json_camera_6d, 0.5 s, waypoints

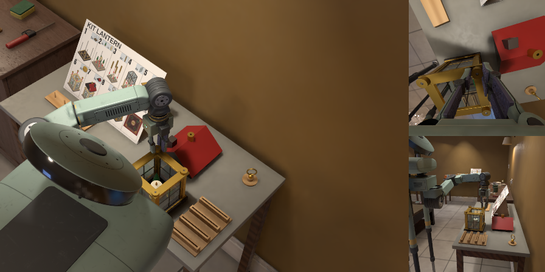R -154 33 1717, -8 65 75, 82 -38 42, 22. Base. Camera 1504, 8 -65 -75
{"arm": {"position": [-0.154, 0.033, 1.717], "rotation": [-0.561, -0.654, 0.507, 0.824, -0.379, 0.422], "gripper": 0.022}, "base": [0.000, 0.000, 0.000]}

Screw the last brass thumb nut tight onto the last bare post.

{"arm": {"position": [-0.154, 0.033, 1.717], "rotation": [0.456, -0.647, 0.611, 0.886, 0.397, -0.242], "gripper": 0.000}, "base": [0.000, 0.000, 0.000]}
